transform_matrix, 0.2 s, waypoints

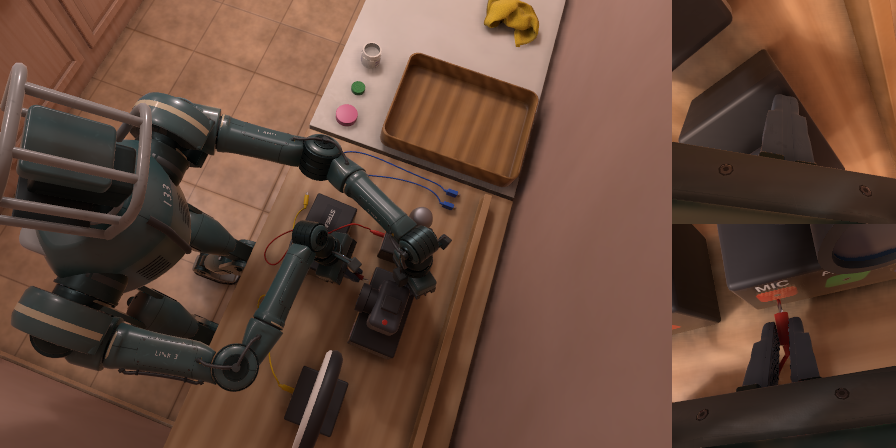R 511 111 51, 58 -1 -81, -3 -100 0, 11. L 645 114 89, 18 -19 -97, 67 -70 26, 0. Base. Camera 495 -167 1171, -6 32 -94, 94 34 5
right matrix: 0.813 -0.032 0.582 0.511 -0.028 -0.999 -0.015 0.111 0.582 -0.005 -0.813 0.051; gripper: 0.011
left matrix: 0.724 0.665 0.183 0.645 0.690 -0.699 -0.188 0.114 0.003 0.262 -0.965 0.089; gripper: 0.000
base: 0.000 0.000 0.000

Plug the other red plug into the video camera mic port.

right matrix: 0.818 -0.030 0.574 0.518 -0.027 -1.000 -0.013 0.111 0.574 -0.005 -0.819 0.051; gripper: 0.000
left matrix: 0.724 0.668 0.172 0.645 0.690 -0.701 -0.182 0.114 -0.001 0.251 -0.968 0.076
